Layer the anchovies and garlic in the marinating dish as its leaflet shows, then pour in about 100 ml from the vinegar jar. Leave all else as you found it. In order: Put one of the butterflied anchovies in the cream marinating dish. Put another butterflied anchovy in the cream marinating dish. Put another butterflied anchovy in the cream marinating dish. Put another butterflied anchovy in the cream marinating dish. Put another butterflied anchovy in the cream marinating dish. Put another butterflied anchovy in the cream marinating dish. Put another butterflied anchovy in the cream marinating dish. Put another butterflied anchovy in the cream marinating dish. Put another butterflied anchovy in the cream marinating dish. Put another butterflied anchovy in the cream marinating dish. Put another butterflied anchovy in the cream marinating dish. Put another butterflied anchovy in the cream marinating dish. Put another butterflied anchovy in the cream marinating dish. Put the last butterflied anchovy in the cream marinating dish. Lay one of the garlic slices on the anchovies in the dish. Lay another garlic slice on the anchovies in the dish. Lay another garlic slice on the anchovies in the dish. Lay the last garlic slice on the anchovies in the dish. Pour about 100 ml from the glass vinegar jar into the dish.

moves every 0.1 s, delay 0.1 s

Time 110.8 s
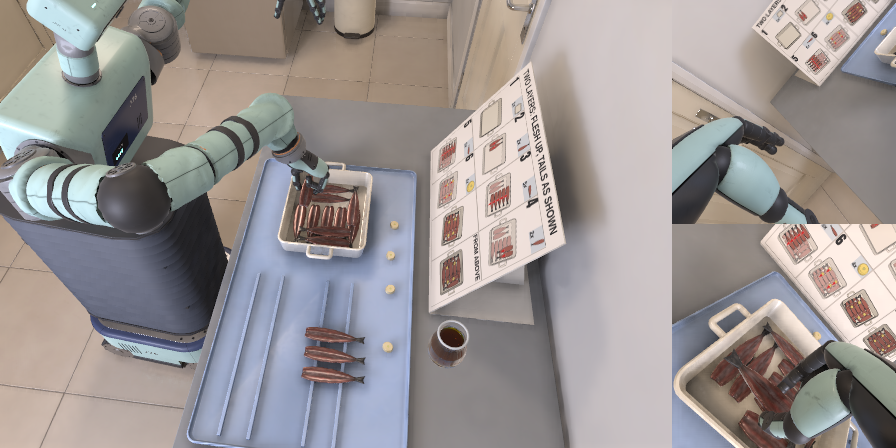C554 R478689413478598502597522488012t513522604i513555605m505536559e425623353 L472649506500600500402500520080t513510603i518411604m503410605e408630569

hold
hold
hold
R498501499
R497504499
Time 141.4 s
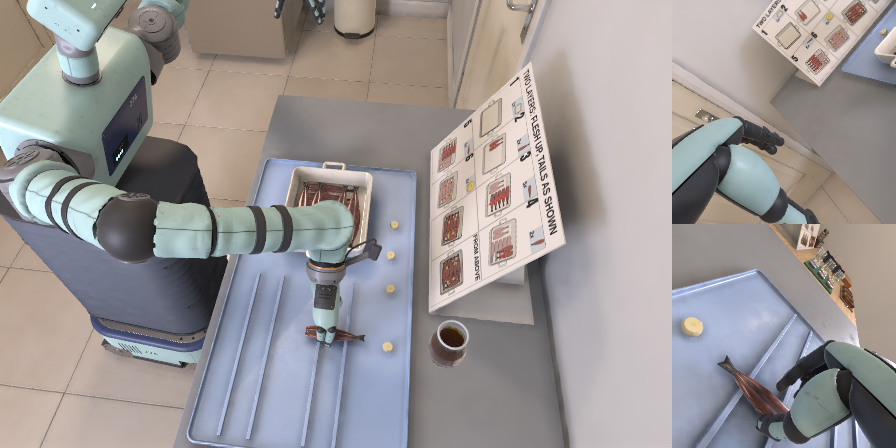C554 R490700340500600500485500401017t513519605i513560606m506536562e425630346 L472649506500600500402500520080t513510603i518411604m503410605e408630569

hold
hold
R499499500
hold
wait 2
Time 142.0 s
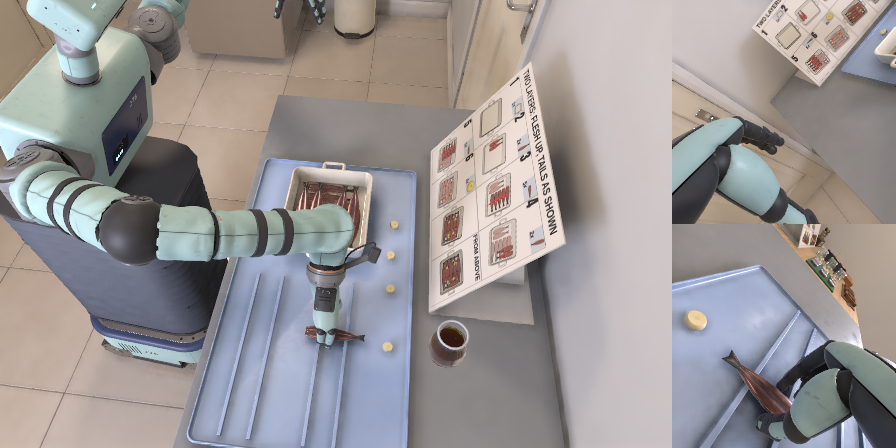C554 R490701340500600500485500401017t513519605i513560606m506536562e425631346 L472649506500600500402500520080t513510603i518411604m503410605e408630569

Rt500502500i500498500
Rt500505499i500495499m500500499
Rt500503500i500497500m500500501
Rt500502499i500497499
Rt500503499i500497499m500500499
Rm500500498
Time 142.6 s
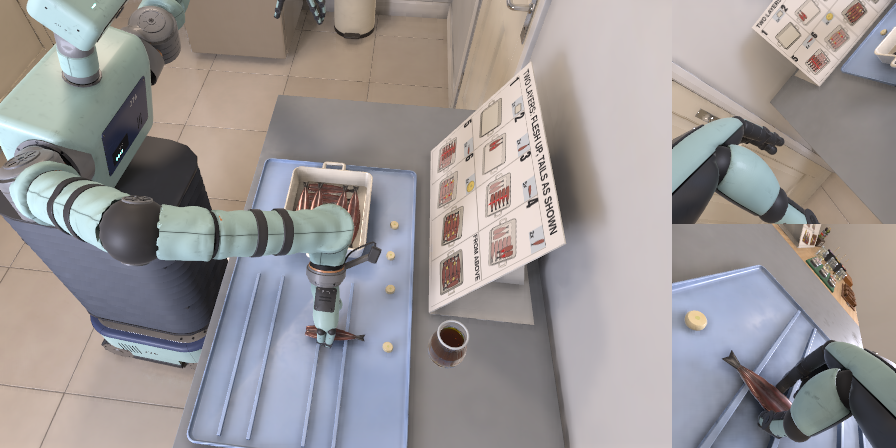C554 R490701340500600500485500401012t513522604i513557605m506536562e425631346 L472649506500600500402500520080t513510603i518411604m503410605e408630569

R498494500m500500497
R498487500t500503500
R499476502500498500500i500497500m500500498
R499464506500495500500
